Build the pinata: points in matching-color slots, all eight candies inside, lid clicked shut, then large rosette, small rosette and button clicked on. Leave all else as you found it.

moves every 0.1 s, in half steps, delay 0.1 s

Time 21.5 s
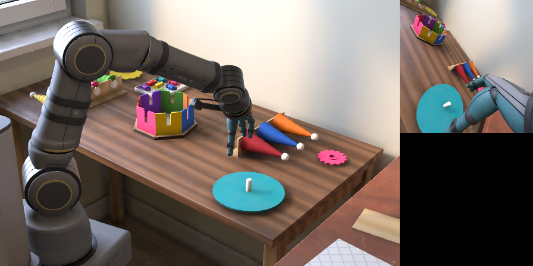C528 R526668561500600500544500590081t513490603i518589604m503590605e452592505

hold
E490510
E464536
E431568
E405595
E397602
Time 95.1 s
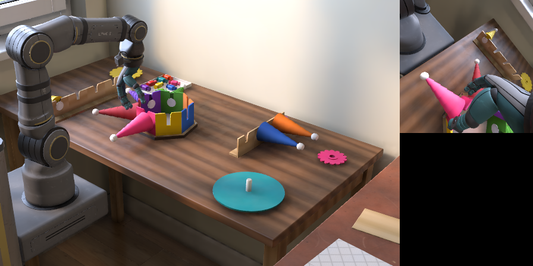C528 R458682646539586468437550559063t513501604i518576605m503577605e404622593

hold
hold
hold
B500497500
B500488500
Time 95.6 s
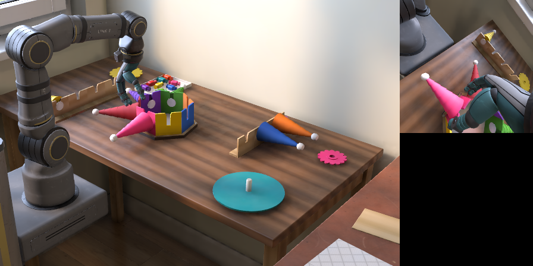C528 R458680646539586468437550559063t513501604i518576605m503577605e404622592

B500473500
B500458499
B499446499
B499439499
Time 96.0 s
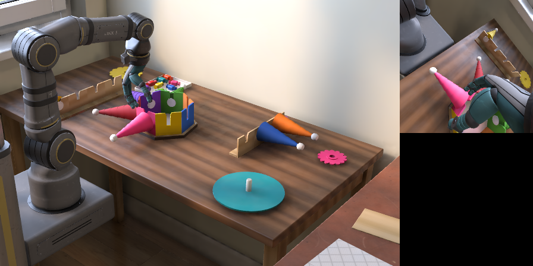C528 R465680640539586468437551559063t513501604i518576605m503577605e411622586

B499436499
B500438499
B500444499
B500455499
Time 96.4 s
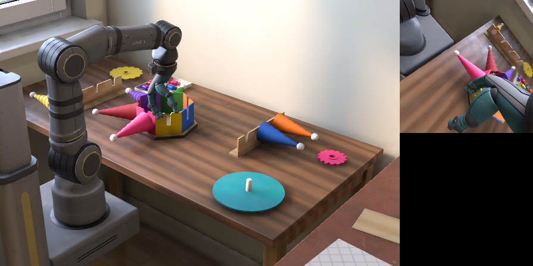C528 R484680624539586468437550559063t513501604i518576605m503577605e430622570

B500468499
B500484500
hold
hold
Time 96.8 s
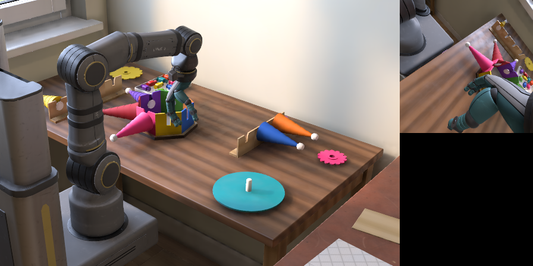C528 R495680614539586468437550559063t513501604i518576605m503577605e440622561

hold
hold
R514500505502506501500
R526500512504516505500
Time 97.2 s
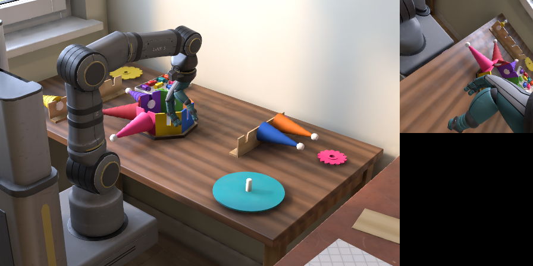C528 R495680615539586468437550559063t513501604i518576605m503577605e440622561

R555500524507532508500
R578502536512546511500
R603502546516560512500
R617502551520568513500
